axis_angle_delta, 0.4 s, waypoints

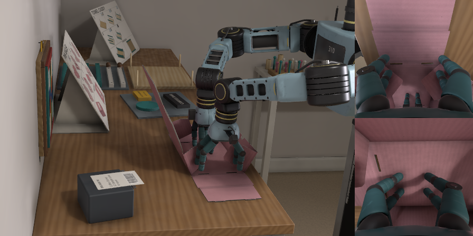R 466 -45 18, 0 0 -100, -7 100 0, 40, tips 19 -28 131, 19 28 131, -19 29 131, -19 -29 131. L 457 134 41, 4 -5 -100, 100 7 3, 96, tips 18 57 131, 19 -56 131, -19 -56 131, -19 58 131. Base. Camera 814 1454 661, -16 -93 -34, -99 15 6

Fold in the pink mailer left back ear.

right position: 0.0 -0.1 -0.5; rotation: -0.71 0.70 -0.05 0.4; gripper: 4.0; thumb: 0.0 0.1 0.0; index: 0.0 0.1 0.1; middle: 0.0 -0.1 0.0; ring: 0.0 0.0 0.0
left position: 0.3 -4.8 -1.1; rotation: -0.90 0.43 0.00 1.1; gripper: 10.9; thumb: 0.0 0.7 0.0; index: 0.0 -0.8 0.0; middle: 0.0 -1.1 -0.1; ring: 0.0 1.1 -0.1
base: 0.0 0.0 0.0
